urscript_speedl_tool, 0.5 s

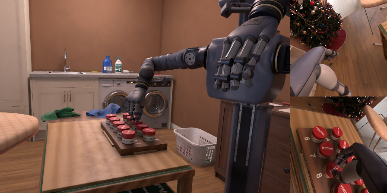R -24 242 906, 0 100 0, -45 -1 -90, 16, tips 15 31 124, 24 62 125, 6 62 125, -10 40 66, -21 39 59. L 185 31 422, 0 100 0, 76 0 65, 96, tips 15 12 123, 21 -106 124, 4 -106 125, -13 -107 122, -28 -104 102. Base. Camera 334, 1 16 99, 100 -4 0

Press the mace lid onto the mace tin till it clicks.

speedl(in_tool([-0.019, -0.016, -0.057, 0.00, 0.00, 0.00]), a=5) # right
rq_move(213) # right
set_thumb([0.000, 0.000, 0.000]) # right
set_index([0.001, 0.000, 0.002]) # right
set_middle([0.002, 0.002, 0.000]) # right
set_ring([0.000, 0.000, 0.000]) # right
set_little([0.000, 0.000, 0.000]) # right
speedl(in_tool([0.000, 0.000, 0.000, 0.00, 0.00, 0.00]), a=5) # left
rq_move(0) # left
set_thumb([0.000, 0.000, 0.000]) # left
set_index([0.000, 0.000, 0.000]) # left
set_middle([0.000, 0.000, 0.000]) # left
set_ring([0.000, 0.000, 0.000]) # left
set_little([0.000, 0.000, 0.000]) # left
set_base([0.000, 0.000, 0.000])
